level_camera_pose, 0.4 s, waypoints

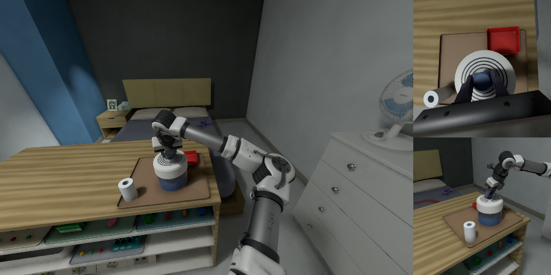R -172 382 509, -16 89 43, 94 1 33, 39. Camera 556, 0 50 86, 100 0 0
R457595377484589543594501533039

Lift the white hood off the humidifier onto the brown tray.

R457593377483589543594501534026
